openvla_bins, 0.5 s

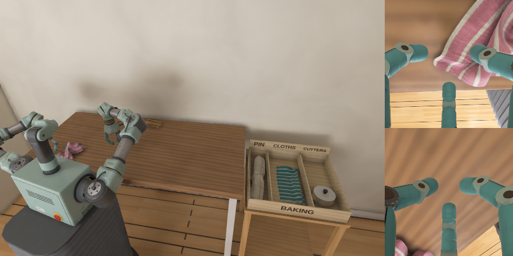R -475 86 1536, 8 79 61, -13 61 -78, 29, tips 0 -23 146, 19 11 147, -19 11 147. L -925 146 1577, 2 83 55, 96 -17 22, 54, tips 0 35 146, 30 -17 146, -31 -17 147. Base. Camera 1880, -2 -83 -55

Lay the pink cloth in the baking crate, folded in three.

128 128 128 128 128 128 52 128 128 128 128 128 128 128 128 128 128 154 146 129 134 132 96 128 128 128 128 128 128 128 128 128 128 128 128
